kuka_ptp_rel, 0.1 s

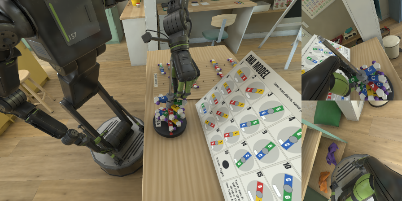R joints -34 18 -16 75 68 -20 39, 121 -144 545, 10 87 -48, 43 -47 -77, 96, tips 15 -12 123, 21 106 124, 4 106 125, -13 107 122, -28 104 102. L joints 98 31 -111 104 69 -37 47, 492 10 972, -4 -10 -99, -75 66 -4, 11, tips 15 -34 124, 23 -60 126, 5 -60 126, -11 -43 56, -22 -41 51. Torso joints 460. Base. Camera 620 -331 1307, -41 57 -71, 85 52 -8

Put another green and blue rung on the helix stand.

R: PTP_REL {A1 -0.10, A2 0.01, A3 0.06, A4 0.18, A5 -0.16, A6 -0.05, A7 0.15}
L: PTP_REL {A1 -0.35, A2 -0.01, A3 0.23, A4 0.41, A5 -1.68, A6 -0.84, A7 2.32}
L: GRIP(0.0)
